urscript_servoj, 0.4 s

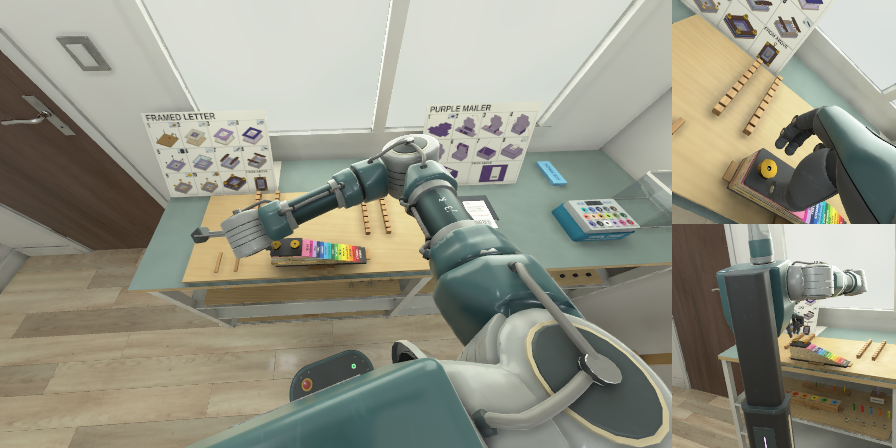R joints 77 19 -100 112 38 -96 112, 473 47 930, 0 0 -100, 97 -26 0, 35, tips 15 22 124, 24 72 125, 6 73 126, -10 40 66, -21 39 59. Torso joints 757. Base. Head -18 56. Camera 121 -24 1466, 53 -17 -83, -31 -95 0
servoj([1.3398, 0.3233, -1.7505, 1.9545, 0.6714, -1.6702, 1.9480])
rq_move(161)
set_thumb([0.015, 0.022, 0.124])
set_index([0.024, 0.072, 0.125])
set_middle([0.006, 0.073, 0.126])
set_ring([-0.010, 0.040, 0.066])
set_little([-0.021, 0.039, 0.059])
set_torso([0.757])
set_base([0.000, 0.000, 0.0000])
set_head([-0.3186, 0.9767])

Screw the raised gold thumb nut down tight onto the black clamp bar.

servoj([1.3397, 0.3354, -1.7605, 1.9598, 0.6571, -1.6344, 1.9154])
rq_move(157)
set_thumb([0.015, 0.021, 0.124])
set_index([0.024, 0.073, 0.125])
set_little([-0.021, 0.039, 0.060])
set_base([0.000, 0.000, -0.0001])
